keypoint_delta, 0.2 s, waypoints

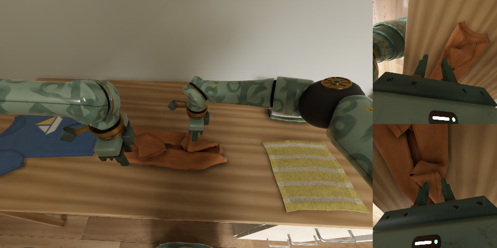R 33 497 363, 0 100 -1, 4 1 100, 31. L -175 406 221, 0 100 -1, -4 1 100, 34. Base. Head 3 50. Camera 1358, 0 77 64, 100 0 0

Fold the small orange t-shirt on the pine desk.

R500506500500499501500499501 L501499500498500501499500502 B500500500 E500500
